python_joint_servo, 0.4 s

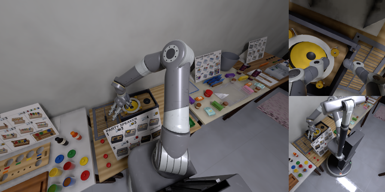R joints 29 43 54 116 -60 53 -75, 517 137 202, -2 4 -100, -41 91 4, 30, tips 0 -29 175, 30 124 157, 0 24 178, -30 121 161. Torso joints 815. Base. Camera 13 132 940, 61 -21 -77, -32 -95 0
arm.servo_j([0.498, 0.747, 0.943, 2.031, -1.051, 0.928, -1.315])
arm.gripper.move(0.030)
arm.move_thumb(0.000, -0.029, 0.175)
arm.move_index(0.030, 0.124, 0.157)
arm.move_middle(0.000, 0.024, 0.178)
arm.move_ring(-0.030, 0.121, 0.161)
torso.move(0.815)
base.move(0.000, 0.000, 0.000)

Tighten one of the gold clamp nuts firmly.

arm.servo_j([0.466, 0.767, 0.909, 2.047, -1.123, 0.907, -1.273])
arm.gripper.move(0.032)
arm.move_thumb(0.000, -0.029, 0.176)
arm.move_middle(0.000, 0.026, 0.178)
arm.move_ring(-0.030, 0.125, 0.157)
